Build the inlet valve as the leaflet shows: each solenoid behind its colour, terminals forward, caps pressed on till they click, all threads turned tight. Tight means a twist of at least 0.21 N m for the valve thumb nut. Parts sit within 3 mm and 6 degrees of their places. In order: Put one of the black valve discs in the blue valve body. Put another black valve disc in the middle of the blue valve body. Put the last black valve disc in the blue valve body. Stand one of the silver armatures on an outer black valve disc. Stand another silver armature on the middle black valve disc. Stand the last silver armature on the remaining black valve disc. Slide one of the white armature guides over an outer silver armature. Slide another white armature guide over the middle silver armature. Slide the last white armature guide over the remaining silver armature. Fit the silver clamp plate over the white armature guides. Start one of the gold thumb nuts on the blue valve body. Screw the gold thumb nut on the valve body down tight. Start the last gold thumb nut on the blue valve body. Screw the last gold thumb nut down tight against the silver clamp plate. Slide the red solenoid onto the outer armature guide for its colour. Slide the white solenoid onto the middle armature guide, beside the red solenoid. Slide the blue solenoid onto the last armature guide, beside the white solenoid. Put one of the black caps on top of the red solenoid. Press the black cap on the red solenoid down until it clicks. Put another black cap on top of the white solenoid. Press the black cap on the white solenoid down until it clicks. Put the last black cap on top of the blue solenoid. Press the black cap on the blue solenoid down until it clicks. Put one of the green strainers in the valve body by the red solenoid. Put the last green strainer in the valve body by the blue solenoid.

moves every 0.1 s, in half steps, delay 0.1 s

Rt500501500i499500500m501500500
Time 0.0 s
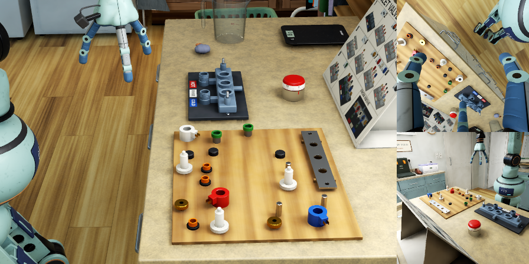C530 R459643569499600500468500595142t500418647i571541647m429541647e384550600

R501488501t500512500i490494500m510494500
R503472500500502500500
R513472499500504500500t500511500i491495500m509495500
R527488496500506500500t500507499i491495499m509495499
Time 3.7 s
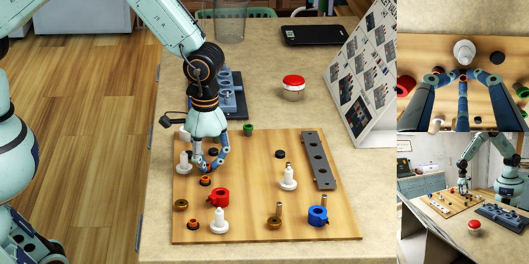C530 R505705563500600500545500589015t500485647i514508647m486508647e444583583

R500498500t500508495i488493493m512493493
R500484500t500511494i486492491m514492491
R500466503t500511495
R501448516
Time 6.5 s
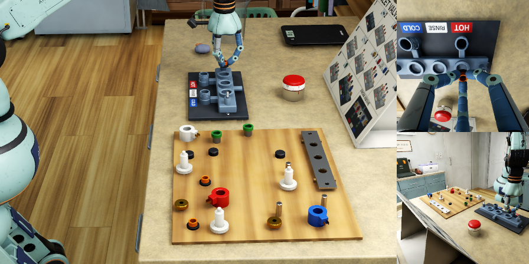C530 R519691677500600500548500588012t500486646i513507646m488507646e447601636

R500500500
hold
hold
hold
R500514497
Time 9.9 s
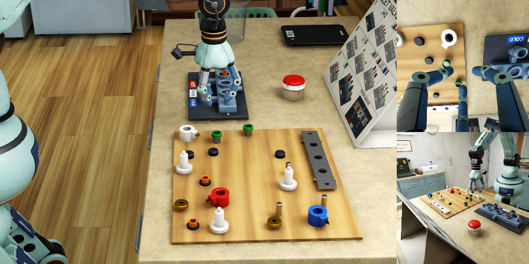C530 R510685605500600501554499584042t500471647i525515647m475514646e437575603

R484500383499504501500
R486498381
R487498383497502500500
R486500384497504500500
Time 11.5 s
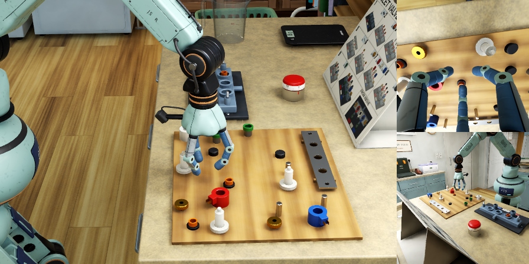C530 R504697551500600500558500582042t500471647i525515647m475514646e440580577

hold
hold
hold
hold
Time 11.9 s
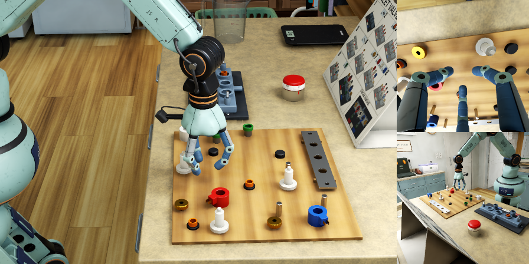C530 R504697551500600500558500582042t500471647i525515647m475514646e440580577

R500480500
R504458499
R517450497500496500500
R535456493499494501500
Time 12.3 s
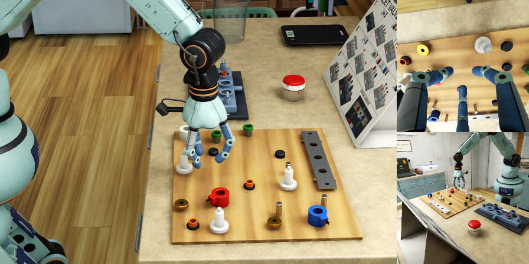C530 R505691550500600500557500582042t500471647i525515647m475514646e439579578

R562470489499494501500
R582484486500494500500
R585494486500494500500
R571504489500494500500
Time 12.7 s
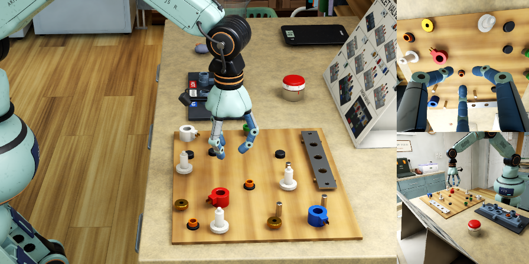C530 R519685548499600500553501585042t500471647i525515647m475514646e444585577

R547530493
R523554494500498497500
R510556496
R503542497
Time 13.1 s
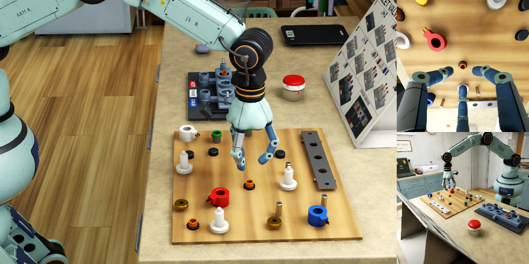C530 R528693546499600500551500586042t500471647i525515647m475514646e452597574

R500524500
hold
hold
hold
hold
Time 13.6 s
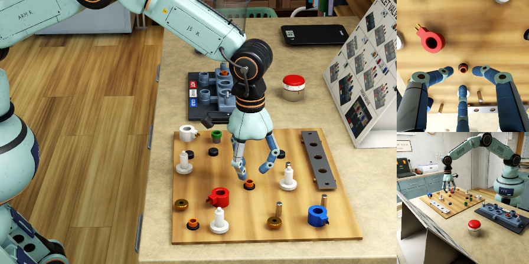C530 R528697546500600500551500586042t500471647i525515647m475514646e453599574

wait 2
R501512501t500505500i496498500m504498500
R503524500
R503532500t500505500i496498500m504498500
R500532500t500505500i496497500m504498500
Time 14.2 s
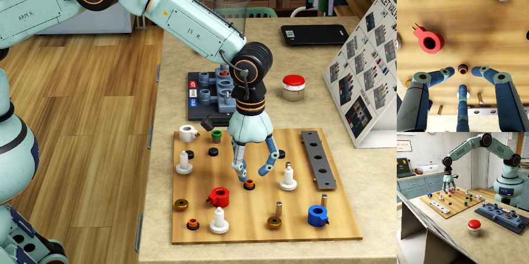C530 R528699546500600500551500586036t500474647i523513647m477513646e454601573

R500524500t500505500i496497500m504498500
R500516500t500505500i496497500m504498500
Rt500505500i496498500m504498500
R500502500t500505500i496498500m504497500
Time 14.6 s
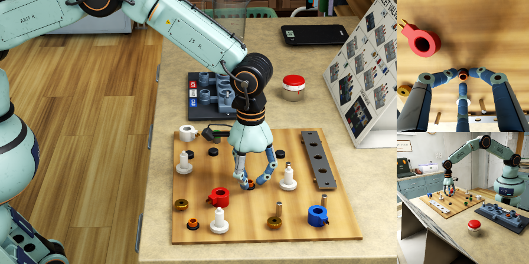C530 R529705546500600500551500586026t500480646i519510647m481511646e455604573

Rt500505500i495498500m504497500
Rt500505500i495498500m504497500
Rt500505500i495497500m504498500
Rt500501499i498499499m502499499
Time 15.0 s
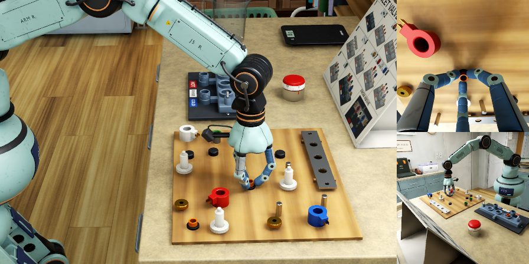C530 R529705546500600500551500586016t500486647i514508647m485508647e455604573

R500498500t500504497i493496496m507496496
R500484500t500508495i488493493m512493493
R500466503t500511495i486492492m514492492
R497448517t500510495
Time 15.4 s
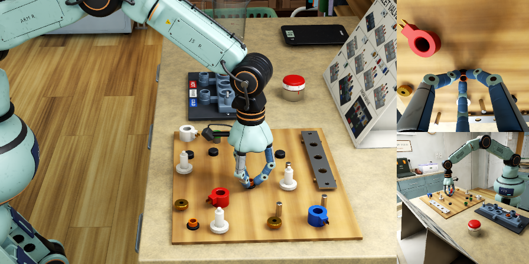C530 R529704546500600500551500586013t500487646i513507646m486508646e455603573

R497438537
R494448571
R493464600t500508496
R492478616500498500500
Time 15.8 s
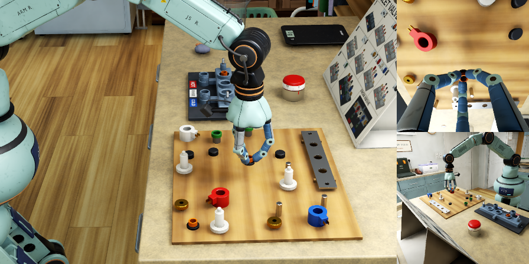C530 R528692555500600500551500586012t500488645i513507646m486508646e451594578

R492484624
R492488624501498501500
R490488626
R490488623501498501500
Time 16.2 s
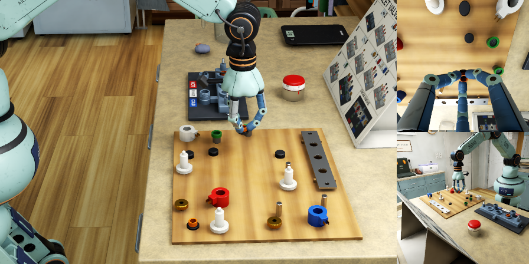C530 R526688581500600499550500586012t500488646i513507646m486508646e448587592

R490488623i486494492
R490488623501498501500
R490488623501496501500
R490488623
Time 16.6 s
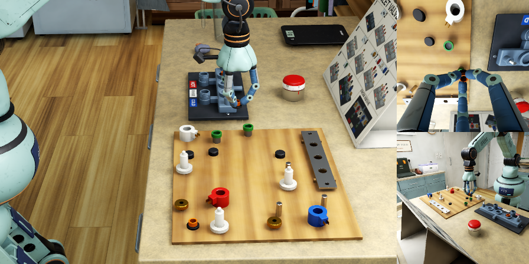C530 R524686608500600499549501587012t500488646i513507646m486507646e446584604

R490488623
R492488622501498499500
R492488622
R490496617501498501500
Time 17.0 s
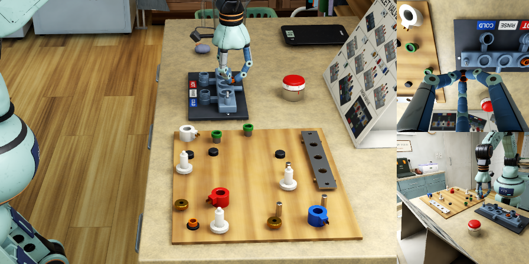C530 R521683636500600499547501588012t500488646i512507646m486507646e444585616

R490506612
R494528585i487495493m514494492
R497548554
R499550524
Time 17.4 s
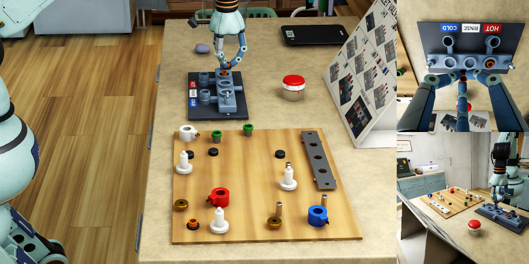C530 R519685659500600499547501588012t500488646i512507646m486507646e445591627

R499540507
R500522500
hold
hold
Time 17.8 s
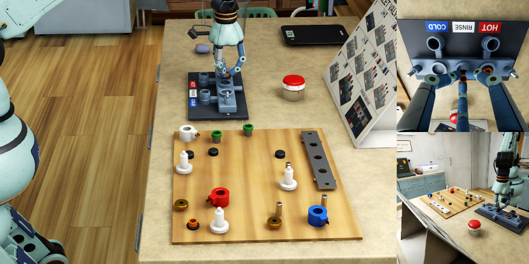C530 R519693662499600499547501588012t500488646i512507646m486508646e447595629

R500500500
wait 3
R497512497
R494522497501500499500
R496522499
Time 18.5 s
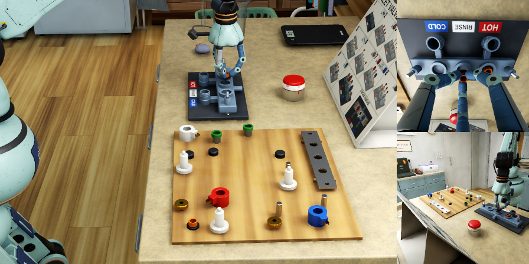C530 R519694662500600500547501588012t500488646i512507646m486508646e447595629

R500514500
R500510500
hold
hold
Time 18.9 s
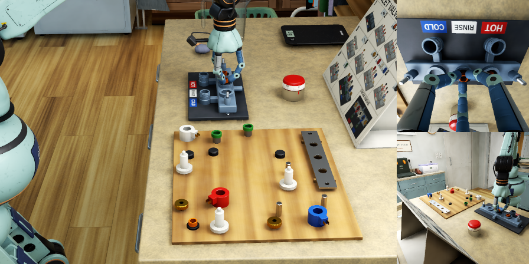C530 R518698662500600500547500588012t500488646i512507646m486508646e447596629

hold
Rt500504499i493498497m508497497
Rt500501500i499500500m501500500
Rt500498500i502501500m498501500
Rt500496500i503502500m496502500
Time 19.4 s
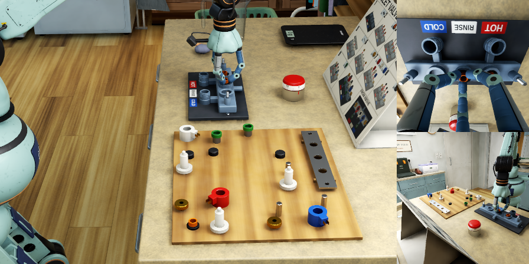C530 R518698662500600500547500588013t500487646i513508646m486508646e447596629

R500500500t500488500i509505500m491505500
R500496500t500485500i512507500m488507500
R500482497t500488500i509505500m493505500
R499466493
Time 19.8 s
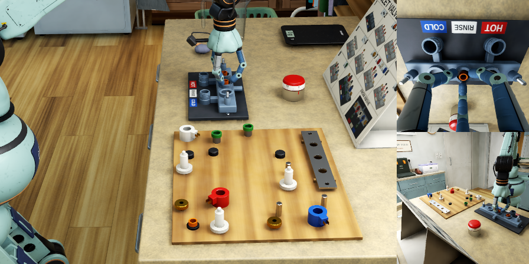C530 R518697662500600500547500588031t500477646i520512646m478512646e447595629

R494454472
R491450443500498500500
R489462412500494500500
R486480387499490501500
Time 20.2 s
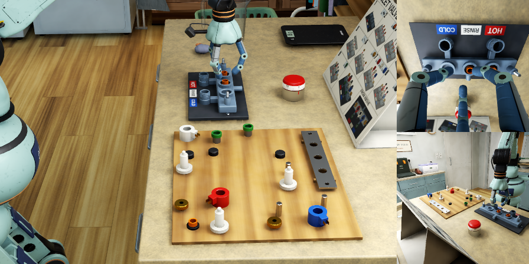C530 R517688655501600500546499589042t500471646i525515646m475515646e444588625

R483492378499488501500
R481496374500486500500
R481498374499484501500
R481498374497484500500
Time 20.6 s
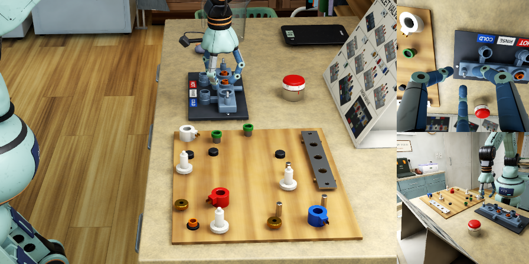C530 R514685629501600501538499593042t500471646i525515646m475515646e440579612

R483500376497484500500
R483498376499484501500
R483498376499484501500
R483498376497486500500
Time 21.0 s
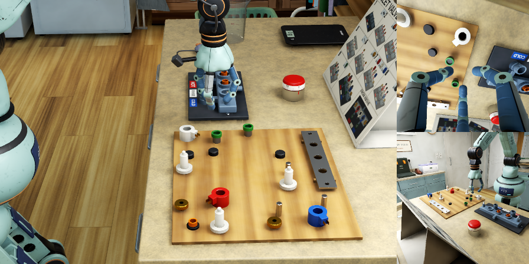C530 R510685602500600501526499597042t500471646i525515646m475515646e437574601

R481500374497486500500
R481500377499484501500
R483498376499484501500
R483498376499484499500
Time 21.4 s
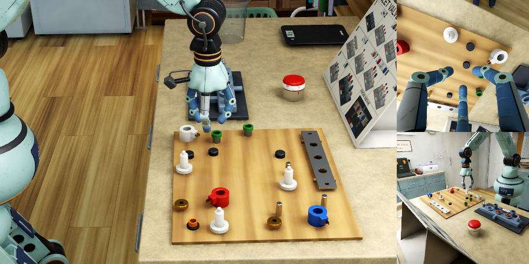C530 R506685574500600501514499599042t500471646i525515646m475515646e436573589

R484498377499484499500
R483498376497484500500
R483500376497486500500
R481500374499488501500
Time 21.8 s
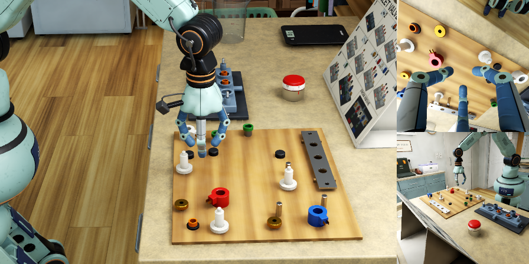C530 R503684547500600501502499600042t500471646i525515646m475515646e435575577

R481506377499490501500
R483516384497492500500
R487534408
R493550436
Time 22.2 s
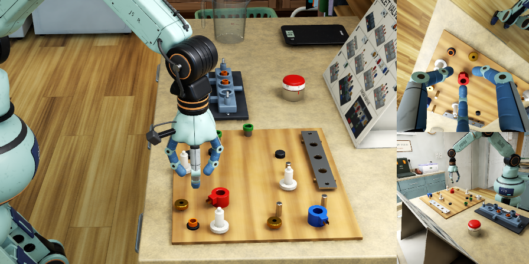C530 R499686520500600501494499600042t500471646i525515646m475515646e436582564

R497550469
R499542490
R500522500
R500508503
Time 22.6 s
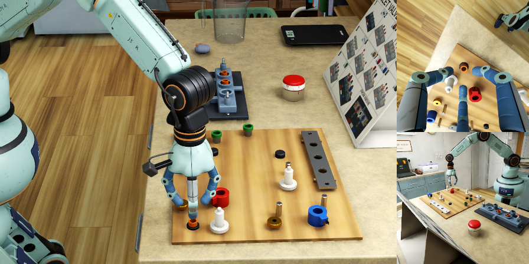C530 R498696511500600500494500600042t500471646i525515646m475515646e439589557

hold
R500500500
hold
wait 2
R501512501t500504500i496498500m504497500
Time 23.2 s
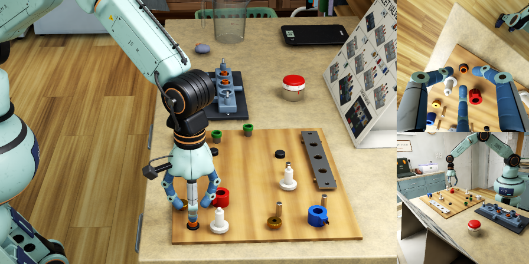C530 R498697511500600500494500600042t500471646i525515646m475515646e439589557

R503524503
R503530503i496498500
R501530501t500504500i496497500m504498500
R499524501t500504500i496497500m504498500
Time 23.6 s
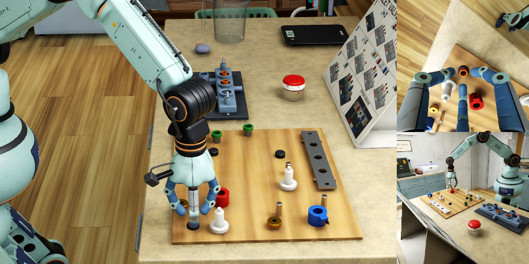C530 R498702512500600500494500600033t500475646i521513646m479512646e440591557

R499516501i496497500m504498500
R500508500t500504500i496498500m504498500
Rt500504500i496498500m504497500
Rt500504500i496498500m504497500
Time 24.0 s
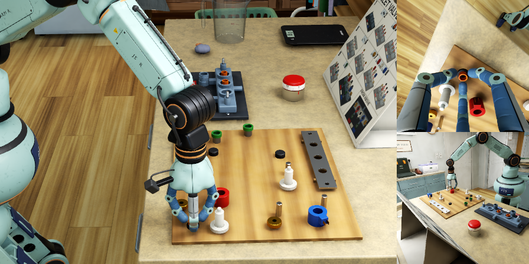C530 R498705512500600500494500600024t500480646i517510647m483510647e441593556

Rt500504500i496498500m504497500
Rt500504500i496497500m504498500
Rt500504500i496497500m504498500
R500498500t500500499i499499499m502499499
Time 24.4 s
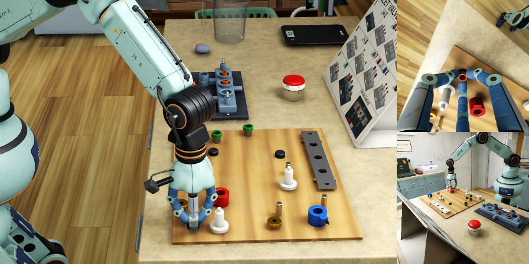C530 R498705512500600500494500600015t500484646i513508647m487508647e441593556

R500484500t500504498i493497496m507496496
R500466503t500508496i488494493m512493493
R501450516t500510495i486492492m513492492
R506444534503502500500m513493493
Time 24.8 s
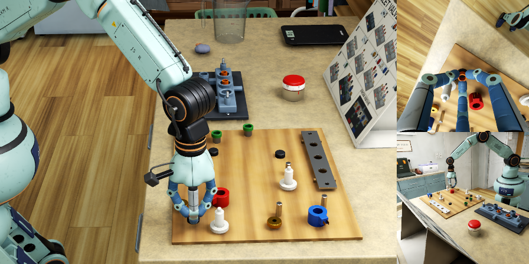C530 R498700512500600500494500600013t500485646i512507646m488506646e440591557

R511448565503504500500
R516462595500508500500t500509496i488493493
R517476610500512500500
R519484617501514501500
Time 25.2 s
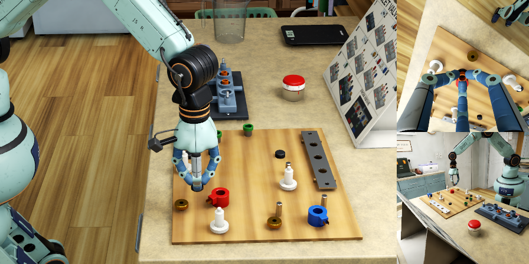C530 R501690528501600500498500600012t500485645i512507646m488506646e438582566

R521488617501516501500
R520490616501518501500
R517490616501518501500
R519490617503518500500
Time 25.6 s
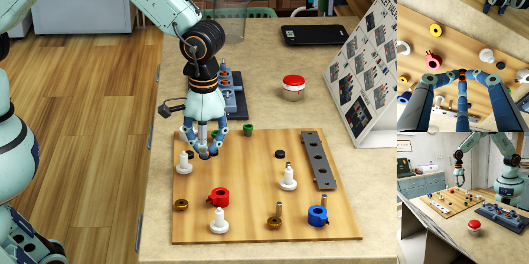C530 R505688554500600500511500599012t500485646i512507646m488506646e437577579

R520490616501516499500
R519490617501516499500
R519490620501518501500
R520490619501518501500
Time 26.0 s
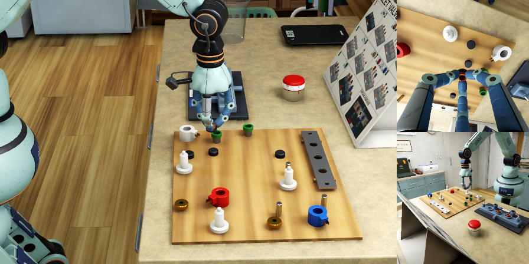C530 R509685580500600500524500597012t500485646i512507646m488506646e437574591

R520490616503516500500
R519490615503516500500
R517490616503518500500
R519490617501518499500
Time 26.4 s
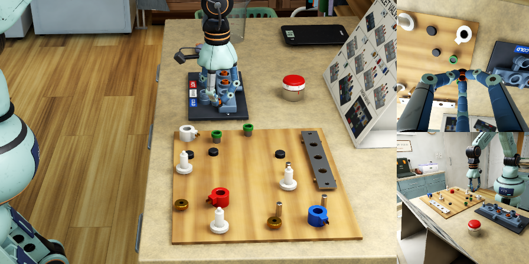C530 R513683606500600500537500593012t500485646i512507646m488506646e438575602

R519490617500516500500
R519492617501514501500
R519498615503510500500
R517510605501506499500
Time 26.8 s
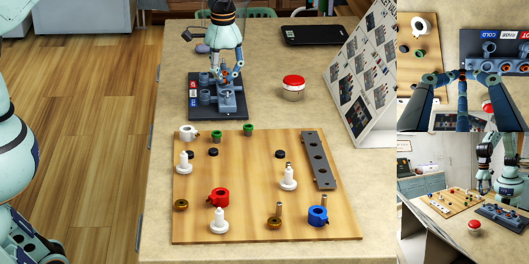C530 R517681632500600500548501588012t500485646i512507646m488506646e440579612

R513532578
R509548551
R504546524503500500500
R501538507
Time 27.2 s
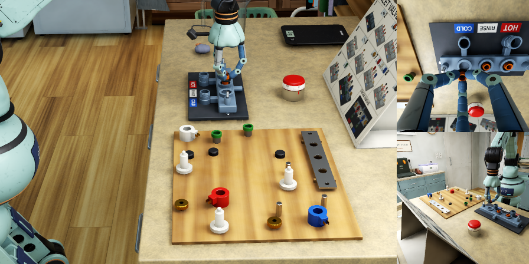C530 R519689647500600499549501587012t500485646i512507646m488506646e445587621

R501522499
hold
hold
R500500500i488492493
hold
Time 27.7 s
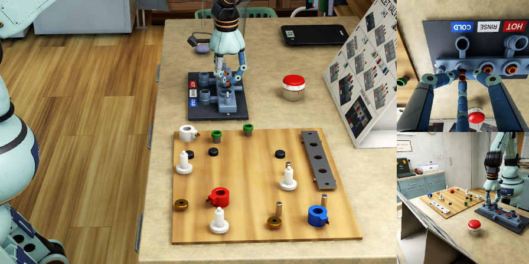C530 R519692647500600500549500587012t500485646i512507646m488506646e446590622

hold
hold
R500512500
R500524503
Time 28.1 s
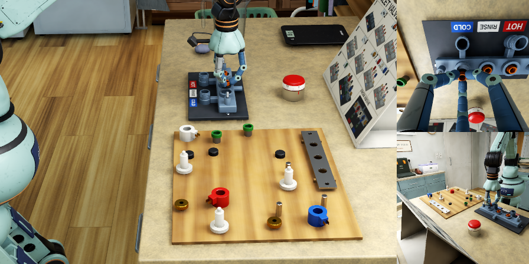C530 R519693648500600500549500587012t500485646i512507646m488506646e446590622

R500524503
R500518500
hold
hold
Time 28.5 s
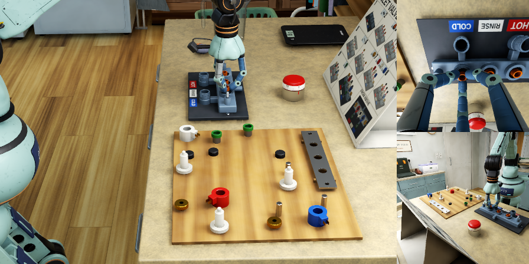C530 R519697648500600500549500587012t500485646i512507646m488506646e447592622

R500500500
hold
Rt500507497i491494495m510495495
Rt500502499i497498498m503498498
Rt500499500i501501500m499501500
